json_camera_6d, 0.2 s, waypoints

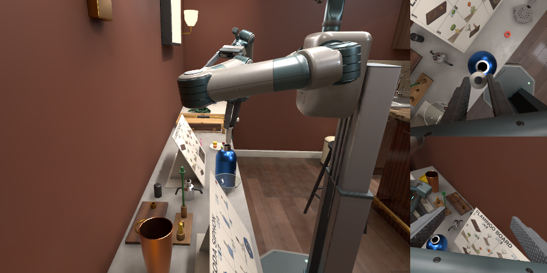R 49 -318 1194, -62 72 -32, -68 -29 68, 128. L 109 -51 1098, -14 89 44, 72 -22 66, 32. Base. Camera 652, 2 -94 -34
{"right": {"position": [0.049, -0.318, 1.194], "rotation": [-0.395, -0.636, -0.663, -0.677, -0.286, 0.678], "gripper": 0.128}, "left": {"position": [0.109, -0.051, 1.098], "rotation": [-0.682, -0.407, 0.608, 0.719, -0.219, 0.660], "gripper": 0.032}, "base": [0.000, 0.000, 0.000]}

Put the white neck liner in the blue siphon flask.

{"right": {"position": [0.049, -0.318, 1.194], "rotation": [-0.394, -0.636, -0.664, -0.677, -0.288, 0.677], "gripper": 0.128}, "left": {"position": [0.105, -0.041, 1.124], "rotation": [-0.677, -0.408, 0.613, 0.724, -0.217, 0.655], "gripper": 0.022}, "base": [0.000, 0.000, -0.001]}
